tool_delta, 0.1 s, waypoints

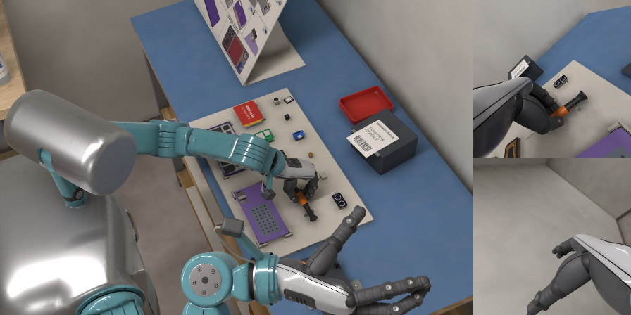R 120 705 415, 85 -15 51, 52 4 -85, 96, tips 15 -12 123, 21 106 124, 4 106 125. L 38 1275 906, 2 100 -5, -92 0 -40, 10, tips 16 -33 124, 21 -58 125, 4 -59 125. Base. Camera 1305, -7 78 63, 100 9 0

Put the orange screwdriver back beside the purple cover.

L500501502500501501490t502481493i499513495m501506498 B500501500
